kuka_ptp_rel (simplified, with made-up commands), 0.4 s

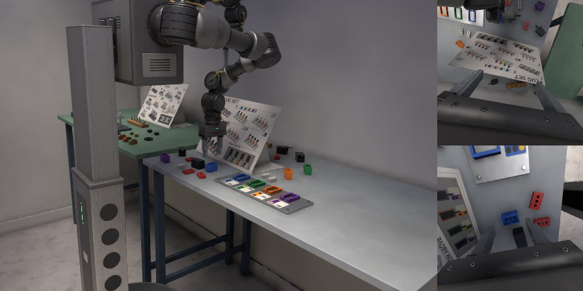R joints 82 -2 -127 110 -58 -19 103, 339 -49 79, 0 -1 -100, -99 -10 0, 64. L joints 115 7 -100 89 -84 24 171, 524 62 424, 0 0 -100, 0 100 0, 110. Torso joints 915. Base. Camera -499 -1238 503, 57 78 -26, 81 -59 2

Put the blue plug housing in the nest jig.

R: PTP_REL {A1 -1.56, A2 -0.45, A3 -0.69, A4 -1.73, A5 0.66, A6 -1.03, A7 -1.88}
L: PTP_REL {A1 0.00, A2 0.13, A3 0.02, A4 0.12, A5 0.01, A6 -0.02, A7 0.01}
